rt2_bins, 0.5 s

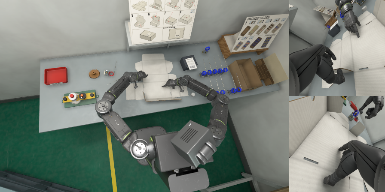R 513 -143 10, 0 -2 -100, 32 95 -2, 60, tips 14 -8 102, 13 91 103, 5 37 62, -8 34 56, -18 32 50. L 587 88 98, 11 -13 -99, -36 92 -16, 18, tips 14 -18 91, 14 -61 91, 5 -36 62, -9 -34 55, -18 -33 50. Base. Camera 142 246 1133, 27 -14 -95, -16 -98 9

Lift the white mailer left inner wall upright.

0 128 128 129 128 128 128 78 128 128 128 128 128 129 128 128 128 128 128 128 128 128 128 92 205 102 118 147 84 200 128 128 128 128 128 128 128 128 128 128 128 128 128 128 128 128 128 128
